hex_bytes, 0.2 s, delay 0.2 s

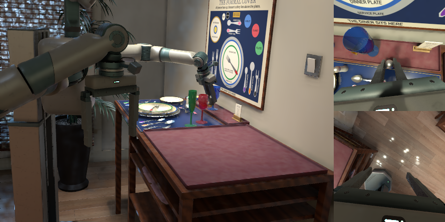R -136 311 884, 0 100 0, -75 0 -67, 128. L 281 442 1957, 36 90 23, 54 0 -84, 28. Base. Camera 532, 1 26 97, 100 -4 0

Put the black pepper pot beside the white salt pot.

7FC7FD7FD8008008000007AE5738797D9808846DB0800800800
